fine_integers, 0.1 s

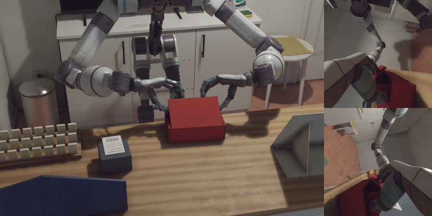R 683 -59 900, 48 62 -62, -53 77 37, 75, tips 23 10 153, 30 106 154, 6 105 154. L 697 118 899, 37 -69 -62, 66 67 -35, 75, tips 23 -10 153, 30 -106 154, 5 -105 155. Base. Camera 2258 -397 1902, -83 15 -54, 18 98 0
68302,-5903,90028,-5051,22961,7346,7520,2271,978,15303,2985,10551,15443,561,10526,15428,69725,11777,89858,7150,22644,-8012,7504,2291,-1030,15345,3001,-10616,15436,532,-10533,15464,0,0,0

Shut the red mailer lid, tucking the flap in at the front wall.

68354,-5871,90028,-5072,23002,7378,7304,2121,1246,15353,2983,10504,15447,559,10543,15431,69781,11762,89745,7186,22668,-8013,7238,2246,-1205,15349,2966,-10476,15456,536,-10469,15466,-5,4,1
